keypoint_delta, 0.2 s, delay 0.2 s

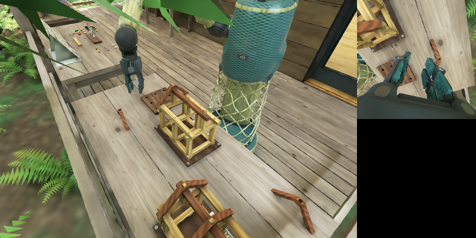R -204 512 754, 1 100 0, -100 1 9, 38. Base. Camera 743, 0 69 72, 100 0 0

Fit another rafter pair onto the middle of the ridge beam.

R435552509499500515501499482 B500500500
